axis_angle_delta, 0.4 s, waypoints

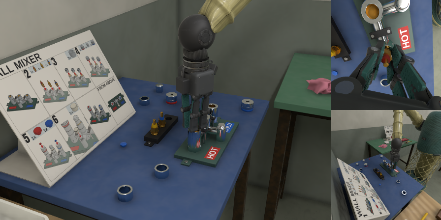R 748 171 947, 0 0 -100, -93 38 0, 16. Camera 335 876 1390, 52 -73 -45, -82 -58 -1

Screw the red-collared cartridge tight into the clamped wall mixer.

position: 0.0 0.0 0.2; rotation: -0.69 -0.69 0.23 0.4; gripper: 3.1
